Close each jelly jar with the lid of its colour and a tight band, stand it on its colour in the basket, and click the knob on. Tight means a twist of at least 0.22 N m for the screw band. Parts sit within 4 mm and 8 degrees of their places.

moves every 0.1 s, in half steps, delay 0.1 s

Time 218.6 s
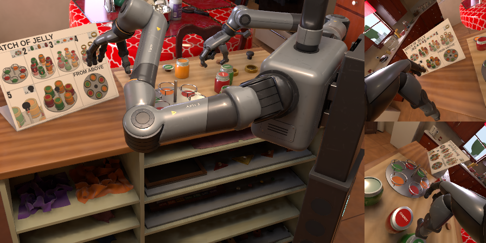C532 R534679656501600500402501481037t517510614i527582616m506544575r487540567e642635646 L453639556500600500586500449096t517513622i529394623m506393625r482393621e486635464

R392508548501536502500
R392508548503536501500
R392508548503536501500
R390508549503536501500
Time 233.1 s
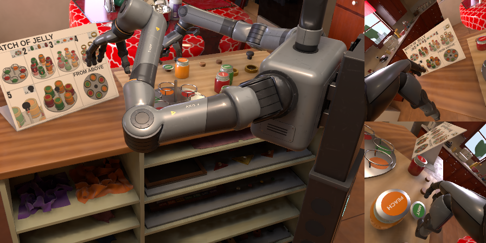C532 R493696691500600499405500469037t517510614i527583615m506544575r487540567e582645644 L453639556500600500586500449096t517513622i529394623m506393625r482393621e486635464

hold
hold
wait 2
R500520500
R498538501
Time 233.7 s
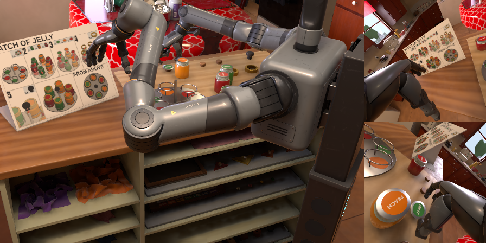C532 R493696691500600500405500469037t517510614i527583615m506544575r487540567e581645643 L453639556500600500586500449096t517513622i529394623m506393625r482393621e486635464

R498534501
R498522501
hold
R502502499
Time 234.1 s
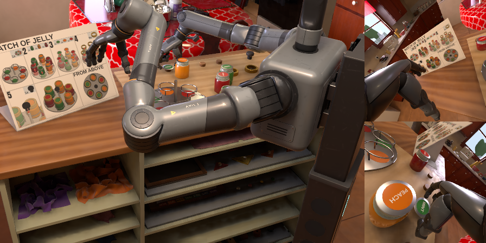C532 R492703691500600499405500469037t517510614i527583615m506544575r487540567e579646642 L453639556500600500586500449096t517513622i529394623m506393625r482393621e486635464

hold
hold
R498500501500502500500t500503496i500497496
Rt500505494i500495494
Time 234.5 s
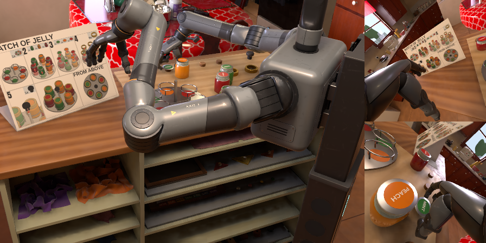C532 R493703691500600500405500469037t517510614i527583615m506544575r487540567e579647642 L453639556500600500586500449096t517513622i529394623m506393625r482393621e486635464

Rt500505495i500495495
Rt500505498i500496498
Rt500504499i500496499
Rt500501500i500499500
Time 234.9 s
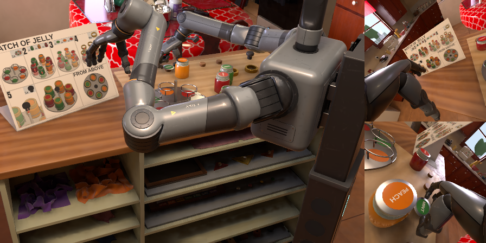C532 R492703691500600500405500470028t517516608i527577609m506544575r487540567e579647642 L453639556500600500586500449096t517513622i529394623m506393625r482393621e486635464

Rt501503499i500497499m500500499r500500499
R500498500t501504499i500497499m500500497r500500497
R500496500i500496499
R500488500t500504499m500500497r500500497
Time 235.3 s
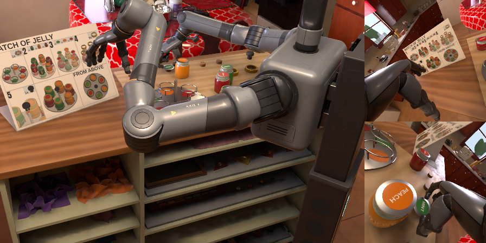C532 R492703691500600499405500470027t517517608i527576609m506544573r487540566e579647642 L453639556500600500586500449096t517513622i529394623m506393625r482393621e486635464

R501458497500490500500m500500497r500500497
R506428493500480500500m500500497r500500497
R520412475500472500500m500500497r500500497
R539416451500468500500
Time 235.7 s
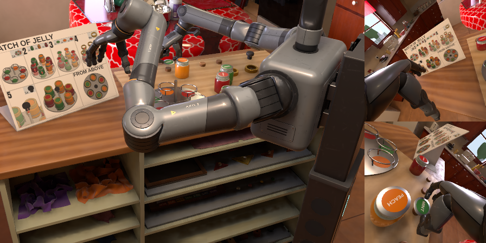C532 R493694691500600500407500463026t517517607i527576609m506544569r487540562e580643643 L453639556500600500586500449096t517513622i529394623m506393625r482393621e486635464

R559444430500466500500m500500497r500501498
R574472413497466499500e600518521
R577486406497466499500e600512515
R576488404497466499500r500501499
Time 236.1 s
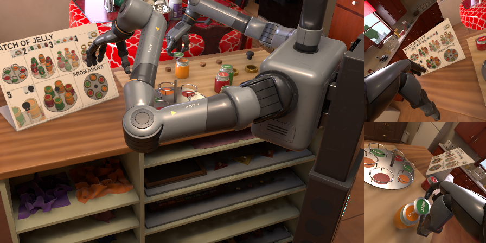C532 R505681676499600501419500441026t517518607i527576609m506544566r487541559e598646649 L453639556500600500586500449096t517513622i529394623m506393625r482393621e486635464

R576486404497466499500
R577486401497466497500
R578486403497466497500
R577486406496464500500
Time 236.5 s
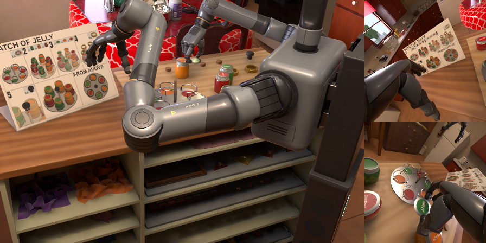C532 R522678655500600501436501423026t517518607i527576609m506544566r487542558e617646649 L453639556500600500586500449096t517513622i529394623m506393625r482393621e486635464

R578486403496464500500
R578488403497466499500
R576488404497466499500e554480490
R570492410497466497500
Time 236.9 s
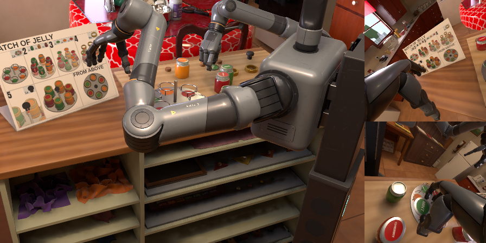C532 R541675632499600501462500408026t517518607i527576609m506544566r487542558e635643647 L453639556500600500586500449096t517513622i529394623m506393625r482393621e486635464

R555510431499466496500
R536526456499468498500
R517522478497480499500
R504508494497492499500
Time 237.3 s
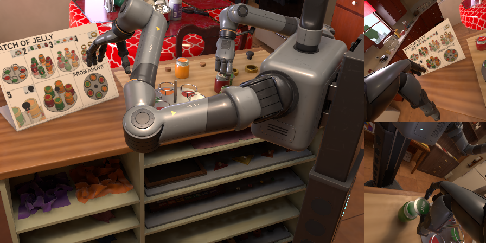C532 R551677619500600501485501401026t517518607i527576609m506544566r487542558e638643646 L453639556500600500586500449096t517513622i529394623m506393625r482393621e486635464

hold
hold
hold
hold
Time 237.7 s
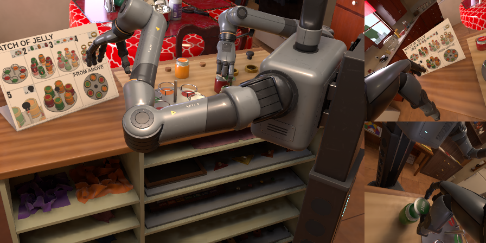C532 R551678619500600500486500401026t517518607i527576609m506544566r487542558e638644646 L453639556500600500586500449096t517513622i529394623m506393625r482393621e486635464

R500500500
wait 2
R504522499
R506544498
R504544499
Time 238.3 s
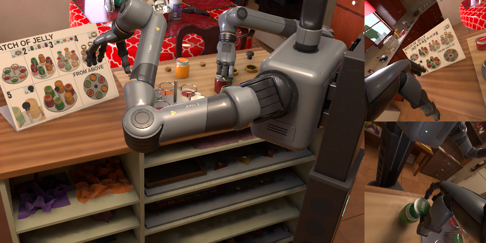C532 R552680619500600500486500401026t517518607i527576609m506544566r487542558e638644645 L453639556500600500586500449096t517513622i529394623m506393625r482393621e486635464

R502534499
R499524498
R499514498
hold
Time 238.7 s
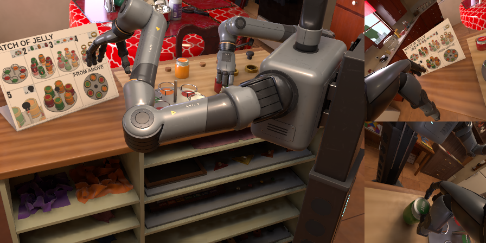C532 R552688618500600500486500401026t517518607i527576609m506544566r487542558e639647644 L453639556500600500586500449096t517513622i529394623m506393625r482393621e486634464

hold
hold
R498504501
hold
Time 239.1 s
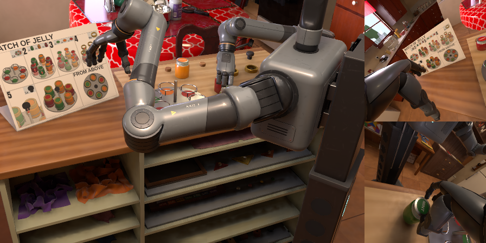C532 R552688618500600500486500401026t517518607i527576609m506544566r487542558e639647644 L453639556500600500586500449096t517513622i529394623m506393625r482393621e486635464

R498502501
hold
hold
R500496500500502500500t501503500
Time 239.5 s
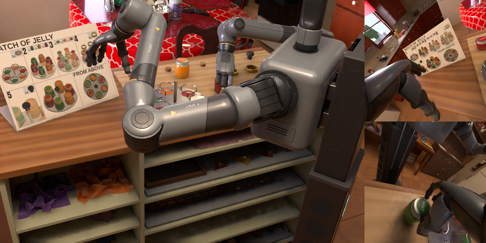C532 R552688619500600500486500401026t517518607i527576609m506544566r487542558e639647644 L453639556500600500586500449096t517513622i529394623m506393625r482393621e486635464

R500492500t501501501i500498501m500500502r500500502
R500492500t500496504i500503504m500500506r500499505
R501490504t500493505i500505504m500499508r500499505
R507474519500504500500t500493505i500507505m500500506r500499506
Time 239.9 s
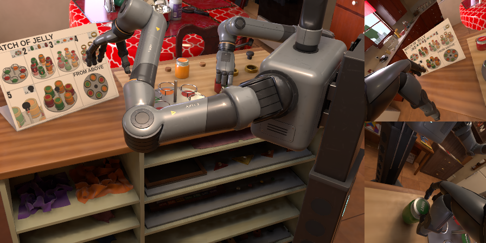C532 R552687619500600500485500401028t517516610i527577612m506544570r487541562e639647644 L453639556500600500586500449096t517513622i529394623m506393625r482393621e486635464

R518460540500508500500m500500504
R534470571500510500500
R547490598500512500500
R551504609500514500500
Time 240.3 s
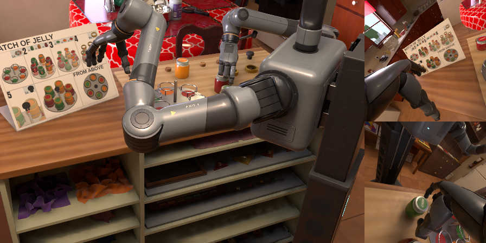C532 R557681630500600500479500402037t517510614i527583615m506544575r487540566e646642643 L453639556500600500586500449096t517513622i529394623m506393625r482393621e486635464

R550510611501514497500
R550512611501514497500e517490493
R549512610502514499500e511492496
R551516609502514499500e502496499
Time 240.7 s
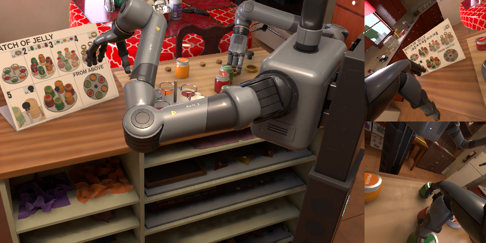C532 R566682652500600499470499405037t517510614i527583615m506544575r487540566e650641641 L453639556500600500586500449096t517513622i529394623m506393625r482393621e486635464

R551518609501514497500e491498505
R549520610501514497500e481498512
R548522608502514499500e475500514
R548528606502514499500
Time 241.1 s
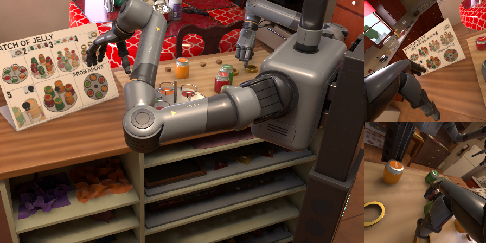C532 R578686679500600499459499409037t517510614i527583615m506544575r487540566e647641642 L453639556500600500586500449096t517513622i529394623m506393625r482393621e486635464

R545534598501514497500
R533540575501514497500
R521540550502514499500
R511526524
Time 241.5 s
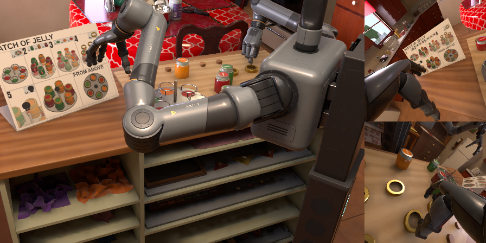C532 R586693697499600499449499414037t517510614i527583615m506544575r487540566e639644645 L453639556500600500586500449096t517513622i529394623m506393625r482393621e486635464

hold
hold
hold
hold
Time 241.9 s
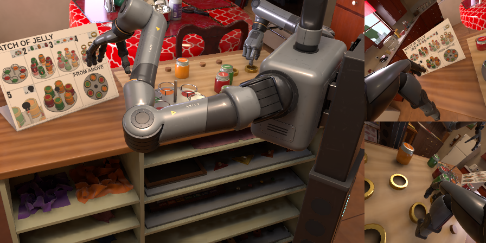C532 R587695699500600500447499415037t517510614i527583615m506544575r487540566e638644646 L453639556500600500586500449096t517513622i529394623m506393625r482393621e486635464

hold
hold
R500500500
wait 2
Ri500501501
Rt500496504i500506505m500501511
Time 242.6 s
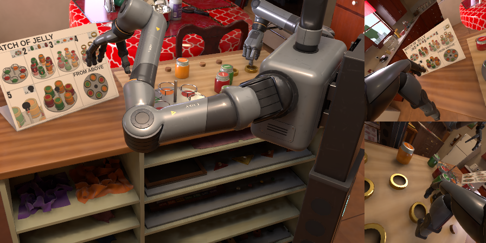C532 R587696699500600500447500415037t517510614i527583616m506544575r487540566e638644646 L453639556500600500586500449096t517513622i529394623m506393625r482393621e486635464

Rt500488509i501515509m500510532
Rt500482508i501516507m500538546
Rt500482503i501512503m500560536
Rm500552516
